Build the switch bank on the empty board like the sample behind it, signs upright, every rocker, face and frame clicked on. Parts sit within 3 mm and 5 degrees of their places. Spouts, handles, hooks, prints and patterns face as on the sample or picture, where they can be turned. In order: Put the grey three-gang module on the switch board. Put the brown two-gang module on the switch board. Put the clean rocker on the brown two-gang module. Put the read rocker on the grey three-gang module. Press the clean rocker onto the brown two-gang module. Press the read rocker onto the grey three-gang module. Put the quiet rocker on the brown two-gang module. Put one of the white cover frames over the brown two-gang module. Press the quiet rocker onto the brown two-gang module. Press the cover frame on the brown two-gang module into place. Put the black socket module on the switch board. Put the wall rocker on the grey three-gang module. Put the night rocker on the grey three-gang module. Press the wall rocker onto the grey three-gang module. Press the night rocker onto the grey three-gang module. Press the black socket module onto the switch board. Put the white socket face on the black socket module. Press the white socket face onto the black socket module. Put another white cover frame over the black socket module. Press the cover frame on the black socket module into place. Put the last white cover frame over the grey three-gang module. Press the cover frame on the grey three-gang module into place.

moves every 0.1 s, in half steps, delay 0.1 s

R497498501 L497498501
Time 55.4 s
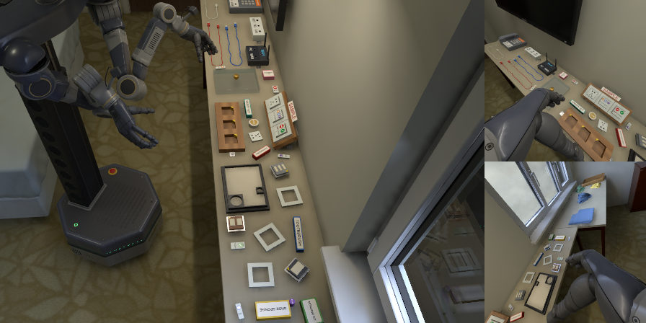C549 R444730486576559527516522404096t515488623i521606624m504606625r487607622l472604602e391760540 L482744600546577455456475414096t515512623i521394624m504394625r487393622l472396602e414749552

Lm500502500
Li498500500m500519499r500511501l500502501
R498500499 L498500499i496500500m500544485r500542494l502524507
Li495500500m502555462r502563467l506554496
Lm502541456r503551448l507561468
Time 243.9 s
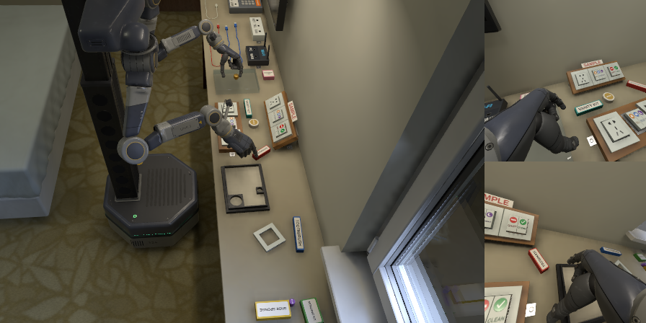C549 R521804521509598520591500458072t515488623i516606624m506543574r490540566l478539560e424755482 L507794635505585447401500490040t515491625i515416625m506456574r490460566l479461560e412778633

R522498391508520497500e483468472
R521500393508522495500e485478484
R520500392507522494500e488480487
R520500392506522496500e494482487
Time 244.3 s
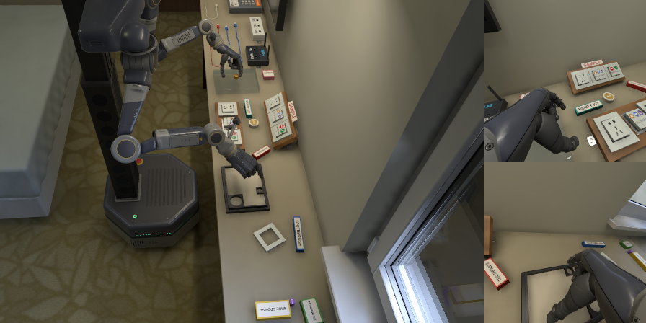C549 R526804497516596524583500444072t515488623i516606624m506543574r490540566l478539560e420749477 L508794635505585447401500490040t515491625i515416625m506456574r490460566l479461560e412778633

R520498392507522494500e502482488
R521500393505520493500e507482488
R521500393505520493500e513484488
R521500394507520494500e518486487
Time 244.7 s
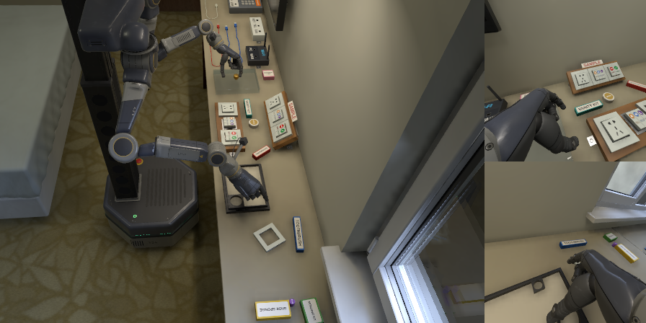C549 R531804472524594526573500432072t515488623i516606624m506543574r490540566l478539560e422744474 L507794635505585447401500490040t515491625i515416625m506456574r490460566l479461560e411778633

R517502399505520493500e521488489
R516506408504520495500e525498497
R515510414504518495500
R515512422502516494500
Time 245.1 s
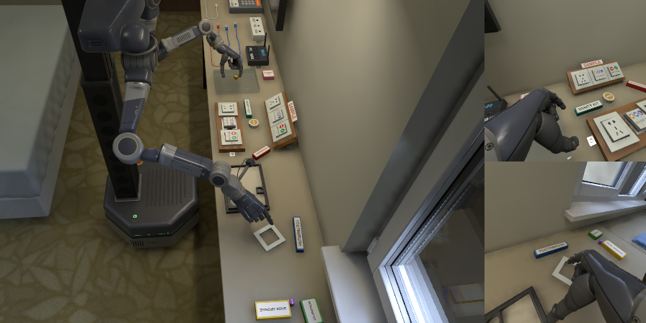C549 R536806451531591526563501422072t515488623i516606624m506543574r490540566l478539560e427743473 L507794635506585447401500490040t515491625i515416625m506456574r490460566l479461560e412778633

R511512431502514494500
R509512442501512496500
R506510455501510496500
R504504472
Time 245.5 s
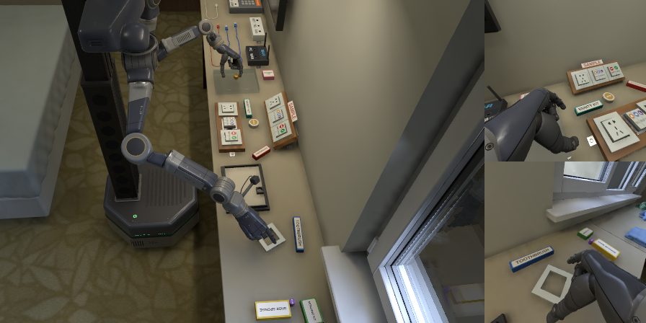C549 R539809438536590525555501417072t515488623i516606624m506543574r490540566l478539560e433743473 L508794635505585447401500490040t515491625i515416625m506456574r490460566l479461560e412778633

R501502485498504499500
R500498494498502499500
hold
hold
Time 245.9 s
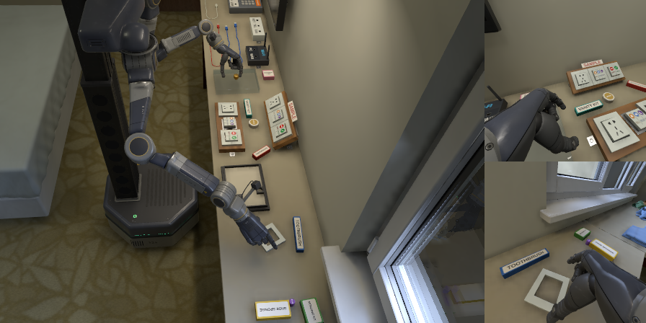C549 R539809436537590524554500416072t515488623i516606624m506543574r490540566l478539560e435743473 L507794635505585447401500490040t515491625i515416625m506456574r490460566l479461560e412778633

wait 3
R499498504
R498498506
hold
hold
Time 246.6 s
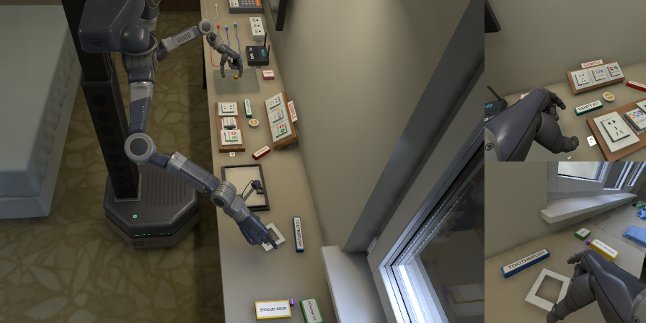C549 R539809436537590524554500416072t515488623i516606624m506543574r490540566l478539560e434743473 L508794635505585447401500490040t515491625i515416625m506456574r490460566l479461560e412778633

hold
R502506505e506498500
R505518510e514502503
R511532515e520510510
R514542518500502500500e527516514
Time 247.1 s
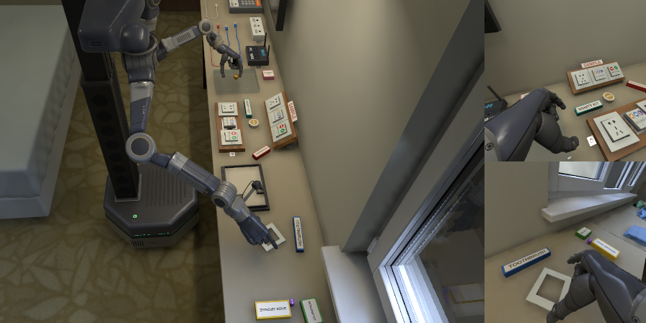C549 R540812437537590524554500416072t515488623i516606624m506543574r490540566l478539560e437744474 L507794635505585447401500490040t515491625i515416625m506456574r490460566l479461560e412778633

R514540518
R510530512
R505520508
R502510505
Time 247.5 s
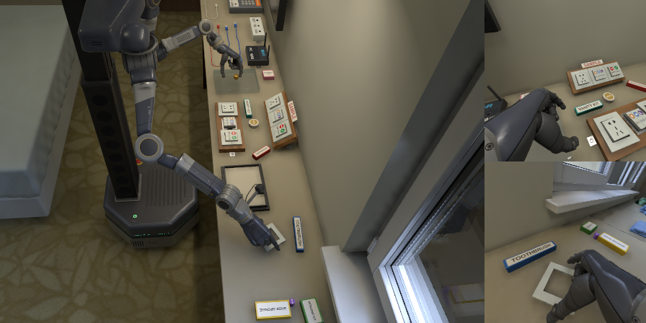C549 R543821440537590524554500416072t515488623i516606624m506543574r490540566l478539560e442747476 L508794635505585447401500490040t515491625i515416625m506456574r490460566l479461560e411778633

hold
hold
Rt500506502i500490502
Rt500514502i500489502
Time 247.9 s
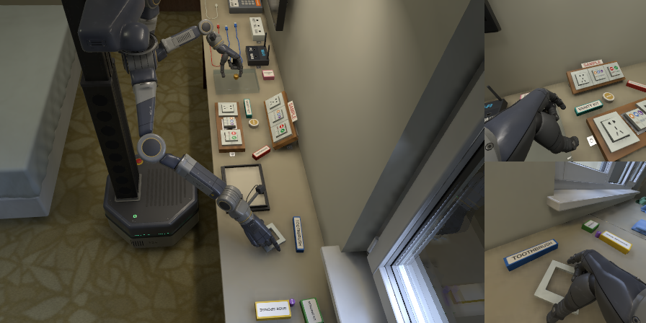C549 R544821441537590524554500416070t515489623i516604624m506543574r490540566l478539560e442747477 L507794635505585447401500490040t515491625i515416625m506456574r490460566l479461560e411778633

Rt500513501
Rt500509500i499495500
Rt500498501i500496501
Rt500503501i500488502m500500498r500500498l501500498
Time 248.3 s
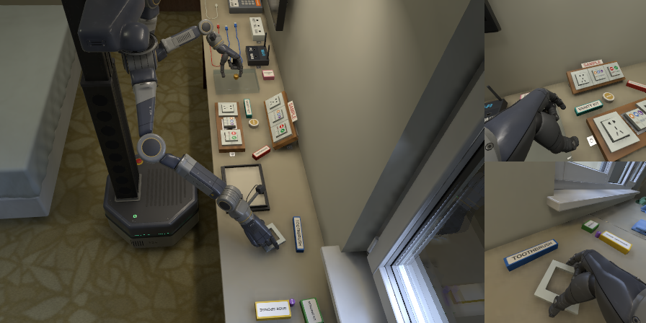C549 R544821441537590524554500416058t515498626i515597625m506543574r490540566l478539560e442747477 L507794635505585447401500490040t515491625i515416625m506456574r490460566l479461560e411778633

Rt500511502i501481502m500500497r500500497
Rt500517503m500500497l501500497
Rt500518503m500500497r500500497
Rm500500497r500500497l501500498
Rm500500497r500500497l500500498
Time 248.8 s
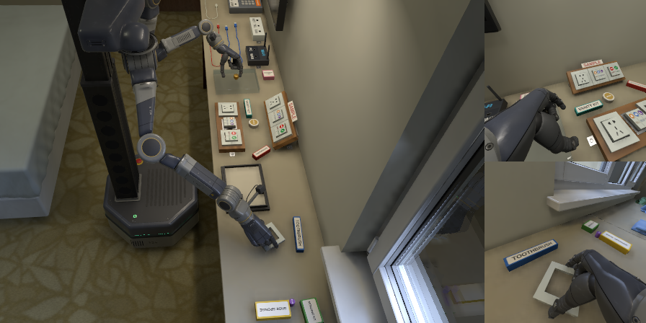C549 R544821441537590524554500416057t515496625i515593626m506543570r490540562l479539556e442747477 L507794635505585447401500490040t515491625i515416625m506456574r490460566l479461560e411778633

Rt500516502m500500497r500500497l500500498
hold
Rm500500497r500501497l500501498
R497490501
R497480503
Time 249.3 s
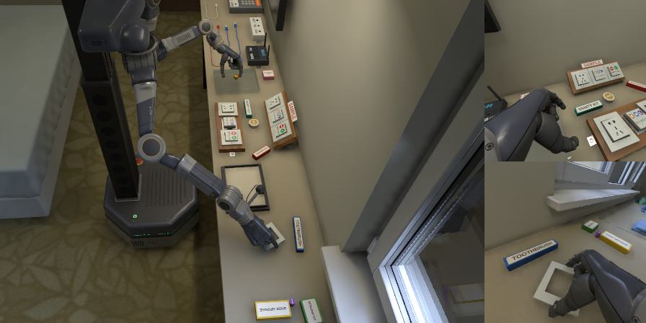C549 R544821441537590524554500416057t515497625i515593626m507543565r490541558l479540553e442747476 L508794635505585447401500490040t515491625i515416625m506456574r490460566l479461560e411778633

R494464515500496500500m500501498r500501499l500501498
R492450531500492500500
R484444554500488500500e454490487
R477444577500482500500m500501499r499501499l500501499e446492490
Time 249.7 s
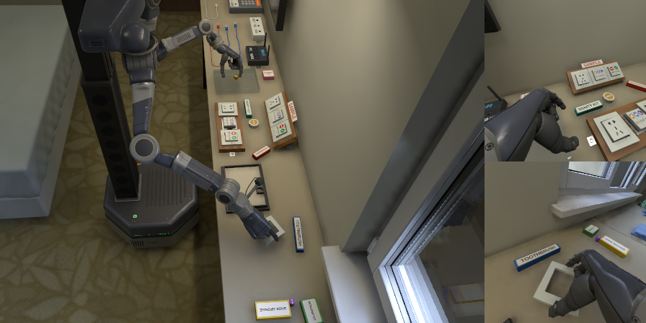C549 R542812447536590526558500419057t515497625i515593626m507544563r490541557l478541551e434745474 L508794634505585447401500490040t515491625i515416625m506456574r490460566l479461560e411778633

R474452591500478500500e448498497
R473464599500478500500e454502502
R470480606500476500500e459508506
R472490609502474501500e464510510
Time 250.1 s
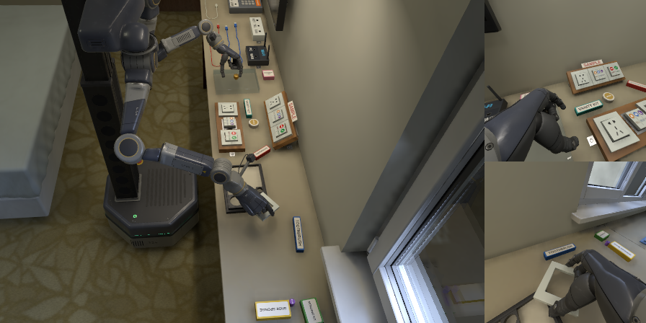C549 R536804468531590530570499429058t515497625i515593626m506545563r490542556l478542551e424746475 L507794635505585447401500490040t515491625i515416625m506456574r490460566l479461560e412778633

R472496609502474501500e470510512
R470496608503474499500e474510512
R469498610501474498500e479510511
R470498608500474500500
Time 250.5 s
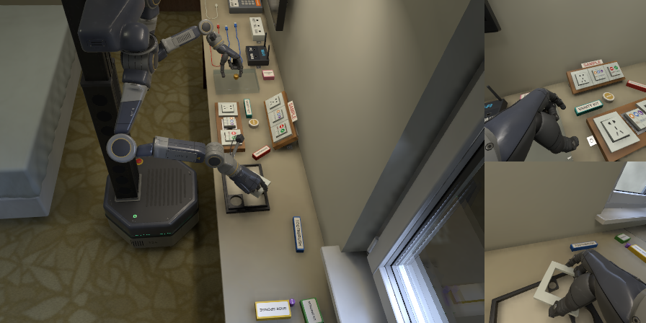C549 R530804492525590536583499444058t515497625i515593626m506545563r490542556l478542551e417749478 L507794635505585447401500490040t515491625i515416625m506456574r490460566l479461560e412778633

R470498608502474501500
R472498609500474500500e504490491
R470498608500476500500e519470473
R470498608502476501500e530468471
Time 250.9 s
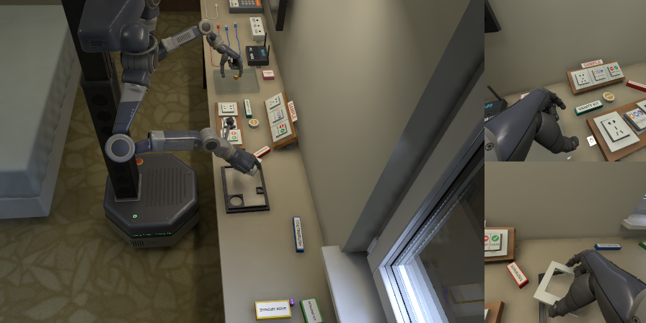C549 R523804516518590540592499461058t515497625i515593626m506545563r490542556l478542551e417747477 L507794635505585447401500490040t515491625i515416625m506456574r490460566l479461560e412778633

R470498608502474501500e530490490
R470498606500474500500e523514507
R470498608500474500500e524526516
R470498608500474500500e527528519
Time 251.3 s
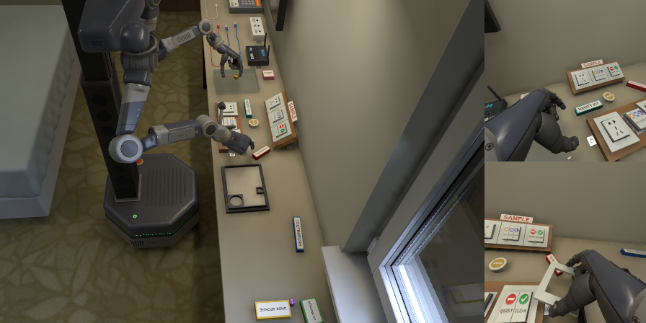C549 R517804540509590543598500479058t515497625i515593626m506545563r490542556l478542551e423749477 L507794635505585447401500490040t515491625i515416625m506456574r490460566l479461560e412778633

R471500605500476500500e530530522
R473500601500476500500e533530525
R474504593500478500500e532530527
R474506584500482500500e530528528
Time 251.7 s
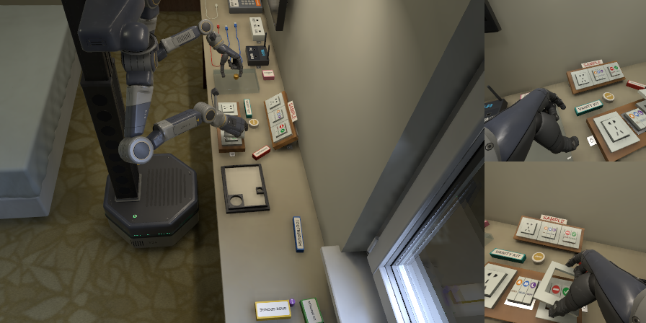C549 R511804562501590544600500497058t515497625i515593626m506545563r490542556l478542551e430756483 L508794635505585447401500490040t515491625i515416625m506456574r490460566l479461560e411778633

R478508575502484501500e528526528
R482510564502484501500
R487508546501488498500
R491502531501494498500
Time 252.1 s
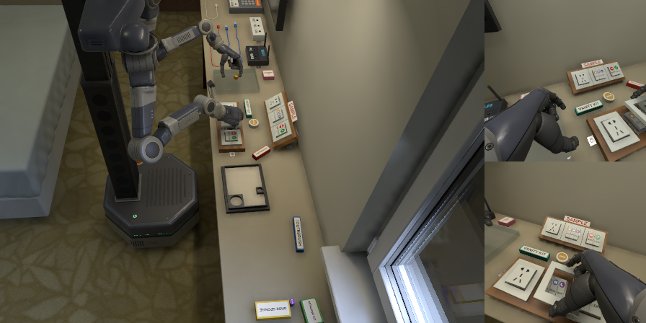C549 R507806576496590544600500508058t515497625i515593626m506545563r490542556l478542551e435761488 L508794635505585447401500490040t515491625i515416625m506456574r490460566l479461560e411778633

R493500512500498500500
R497500503
hold
hold
hold
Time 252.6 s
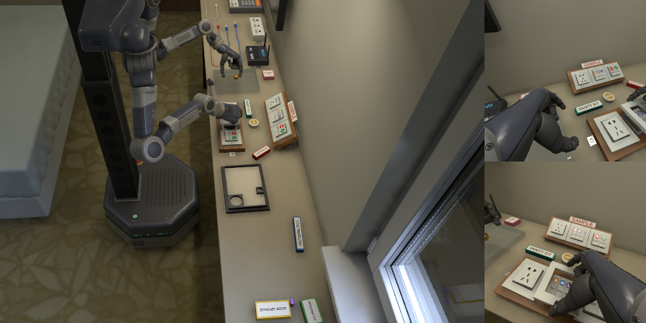C549 R507806578496590544600500509058t515497625i515593626m506545563r490542556l478542551e435761489 L507794635505585447401500490040t515491625i515416625m506456574r490460566l479461560e411778633

hold
hold
R499500497
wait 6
R499506502497500501500
R499514504497502501500
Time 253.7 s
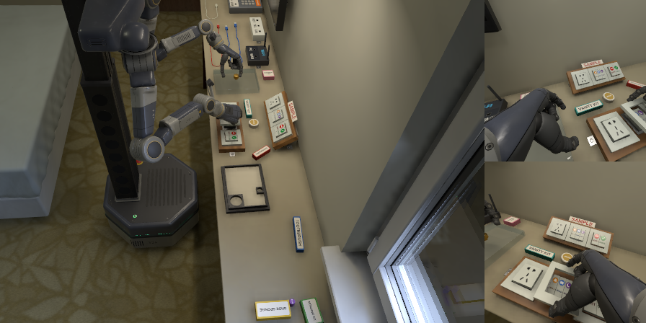C549 R507807577496590544600500509058t515497625i515593626m506545563r490542556l478542551e436761489 L507794635505585447401500490040t515491625i515416625m506456574r490460566l479461560e411778633

R499518504
R497516501
R498514499
R498514499
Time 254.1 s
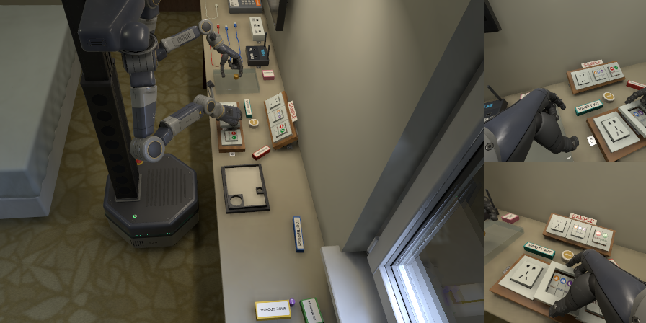C549 R507811578496590543600501508058t515497625i515593626m506545563r490542556l478542551e435763490 L507794635505585447401500490040t515491625i515416625m506456574r490460566l479461560e411778633

R498514499
R497512501
R499512502
R500512500
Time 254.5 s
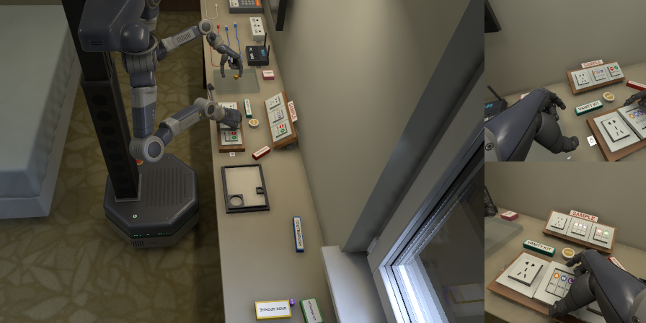C549 R507814578496590543600501508058t515497625i515593626m506545563r490542556l478542551e434763491 L507794635505585447401500490040t515491625i515416625m506456574r490460566l479461560e411778633

hold
hold
hold
Rt501508502i500492501
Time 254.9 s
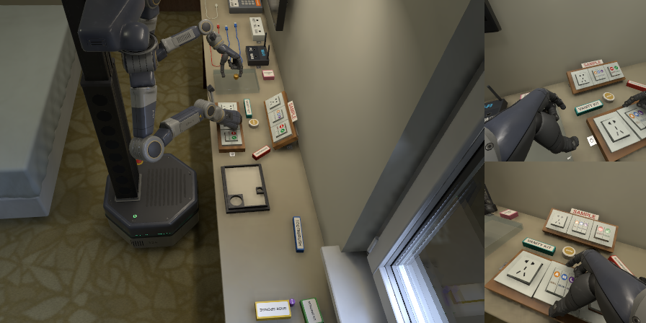C549 R507815578496590543600501508058t515497625i515593626m506545563r490542556l478542551e434763491 L508794635505585447401500490040t515491625i515416625m506456574r490460566l479461560e411778633

Rt500501500i500500501
Rt500499500i500502500
Rt500498500i500501500
R498496499
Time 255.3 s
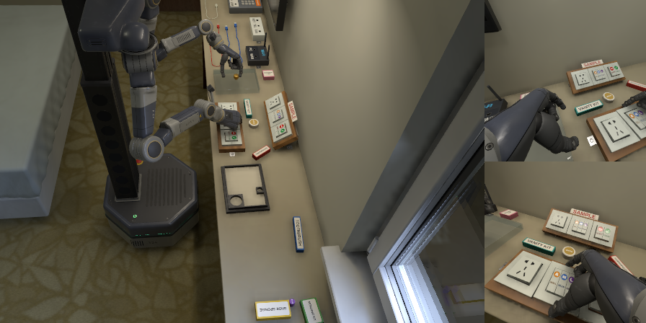C549 R507815578496590543600501508061t515495625i515595626m506545563r490542556l478542551e434763491 L507794635505585447401500490040t515491625i515416625m506456574r490460566l479461560e411778633

R498490499
R497486501t500501500
R497482501i500503500m500499502r500499502l500499501
R497484501496500500500t500506499i500495499m500498512r500498510l501497509
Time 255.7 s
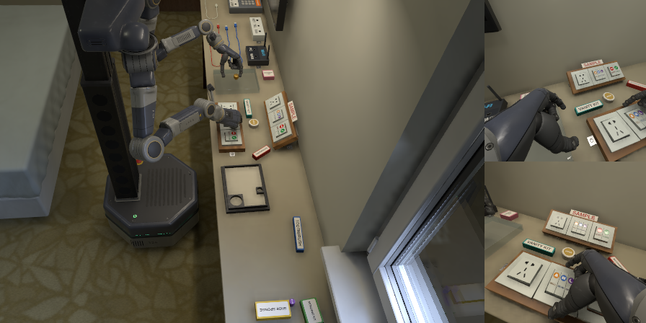C549 R507813578496590543600501508061t515495625i515596626m506545563r490542556l478542551e435763491 L507794635505585447401500490040t515491625i515416625m506456574r490460566l479461560e411778633

R497490503485500499500t500510499i500491499
R496496505475498497500t500510499
R497498507469498497500t500501500i500501500
R497498507465498495500t500507500i500494500m500500499r500500499l501500500
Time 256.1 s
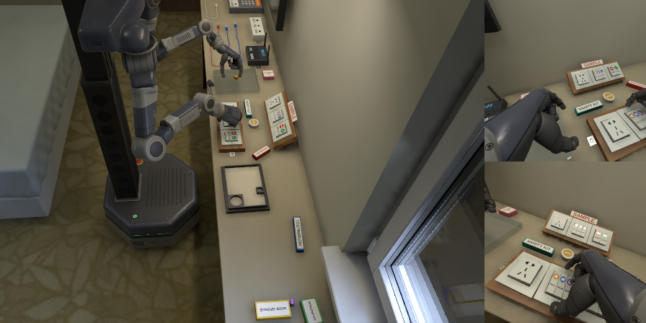C549 R507811578496595531600501509046t515505624i515588625m506543574r490540566l479539559e438766496 L507794635505585447401500490040t515491625i515416625m506456574r490460566l479461560e411778633

R495498507462500494500t500504500i500496500m500501500r501500500
R496498505465500495500t500507500i500495500m500500499
R496498505474498496500t500501500m500500501r500500501
R497500503482498497500l500500501
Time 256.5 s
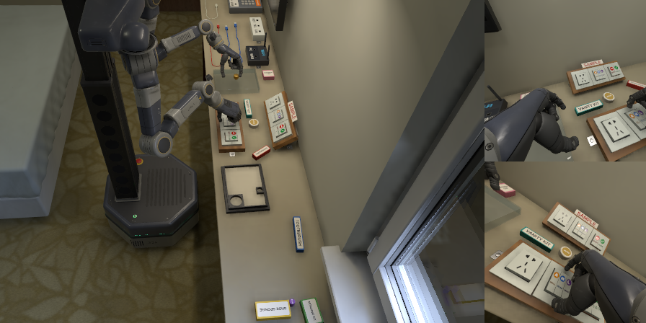C549 R507811578499600506600500509039t515510624i515584626m506544574r491540566l479539559e441771506 L507794635505585447401500490040t515491625i515416625m506456574r490460566l479461560e411778633

hold
Ri500501500
hold
hold
R498502499
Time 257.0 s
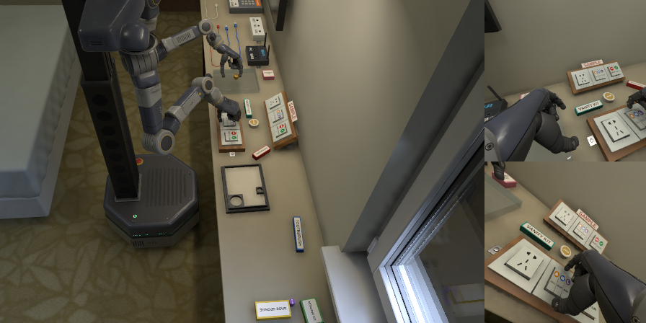C549 R506811578500600500600500510040t515509624i515584626m506543574r490540566l479539560e441772508 L507794635505585447401500490040t515491625i515416625m506456574r490460566l479461560e411778633

R498508499
R498514499
R497518501
R497524501
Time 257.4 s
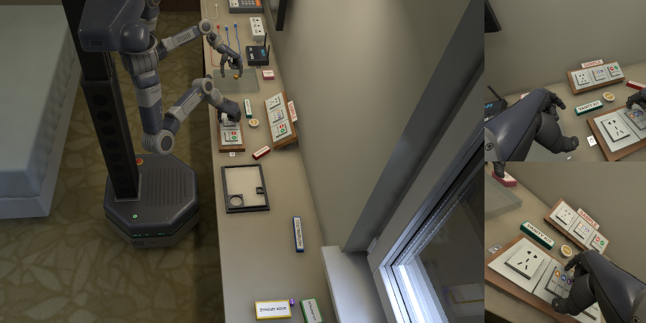C549 R507813578501600500599499510040t515509624i515584626m506543575r490540566l479539560e441771507 L507794635506585447401500490040t515491625i515416625m506456574r490460566l479461560e411778633

R498530499
R498536499
R498538499t501501501
hold
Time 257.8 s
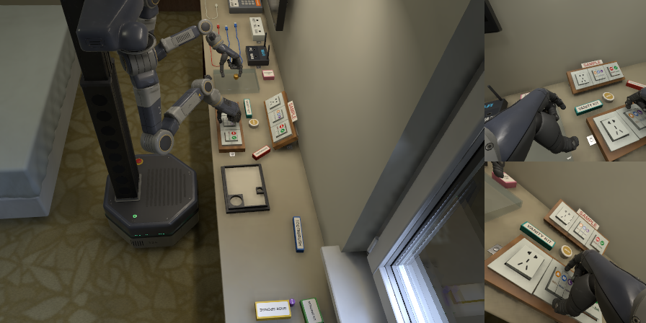C549 R507813579501600501599499510041t514508624i514584625m506543575r490540566l479539560e441771507 L507794635506585447401500490040t515491625i515416625m506456574r490460566l479461560e411778633

Rt502502501i501501500
hold
hold
R498532499t503496501i502506500
R497524497i502507500
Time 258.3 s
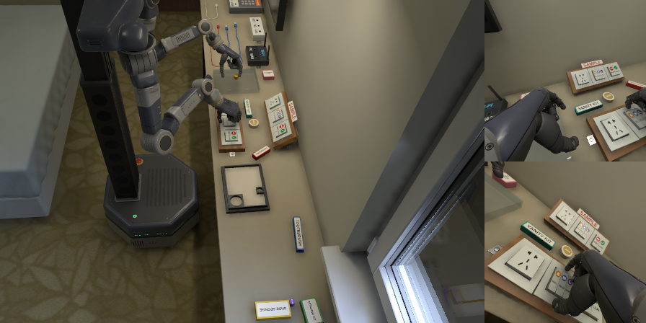C549 R507813579501600501599499510040t514509624i514584625m506543575r490540566l479539560e441772507 L507794635506585447401500490040t515491625i515416625m506456574r490460566l479461560e411778633

R497508497t503494501i502508501
R498488493500500500500
R498468476507500498500t501487499i501516499
R496450454515500499500t499485498i500515498
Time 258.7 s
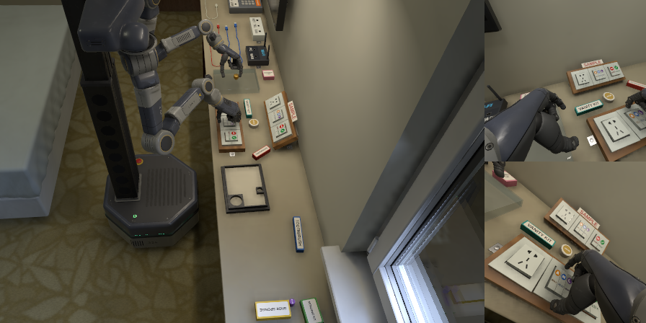C549 R506811577500600501600500510049t517503625i516592626m506543575r490540566l479539560e441770504 L508794635505585447401500490040t515491625i515416625m506456574r490460566l479461560e412778633

R490448430523500502500i499510499
R487454410529500502500
R487460399533500504500t499498500
R486462394535500505500
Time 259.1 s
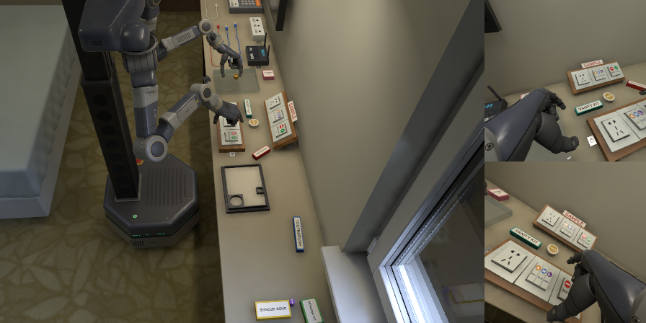C549 R505801561499598520600499510069t516490623i516605624m506543575r490540566l479539560e431754481 L507794635505585447401500490040t515491625i515416625m506456574r490460566l479461560e411778633

R486462401533500504500
R487464410531500503500
R492472431525500503500
R495482451516500502500
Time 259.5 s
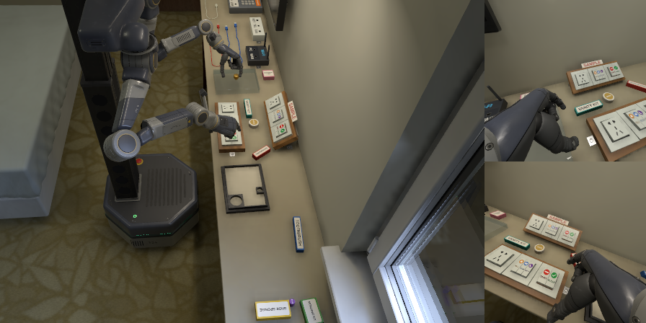C549 R502793541496591542600500510070t515489624i515605624m506543575r490540566l479539560e421724465 L507794635506585447401500490040t515491625i515416625m506456574r490460566l479461560e412778633

R494488470514498503500
R493490474512500502500e584356487 Le502500501
R501490468507504498500e597360503
R501490475507504498500e578396515
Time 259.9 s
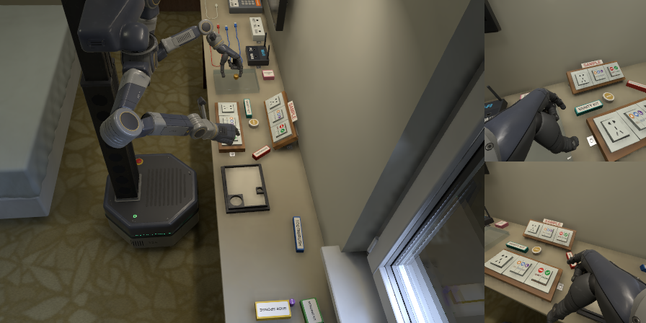C549 R501790533495586550599500510070t515489624i515604624m506543575r490540566l479539560e436696462 L508794635505585447401500490040t515491625i515416625m506456574r490460566l479461560e412778633

R498492489506500500500e543446512
Re517486506
R495498502
hold
